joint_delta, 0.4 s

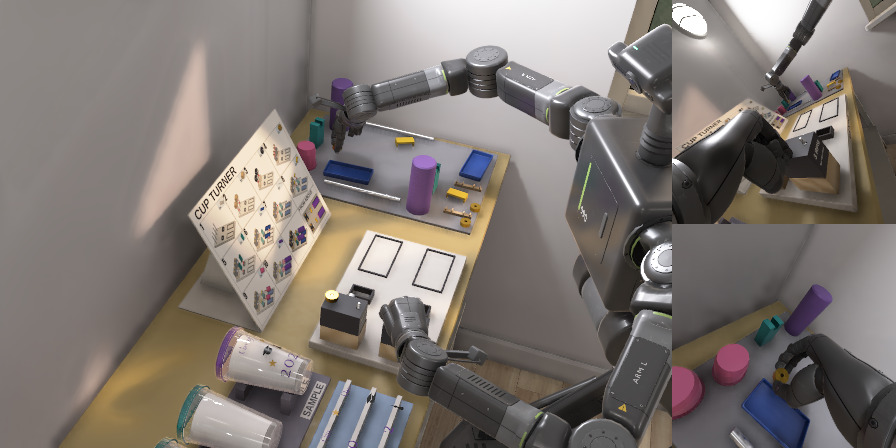R joints 79 64 -91 72 50 -80 115, 501 -599 870, 15 -2 -99, -9 -100 1, 16, tips 15 32 123, 24 63 125, 6 64 125, -10 42 57, -22 41 51. L joints 54 52 -65 100 132 -47 -73, 416 83 920, 1 -54 -84, -4 84 -54, 0, tips 21 -44 80, 18 -45 123, 6 -43 75, -10 -40 67, -22 -39 60. Torso joints 296. Base. Camera 669 1136 2029, -8 -77 -63, -100 6 6

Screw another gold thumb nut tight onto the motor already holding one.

R497567507749459488486485t504536482i496480492m499481491r500501499l500500500 L495496494492492501494500t500500500i502510495m500500501r500500501l500500501 B500500500
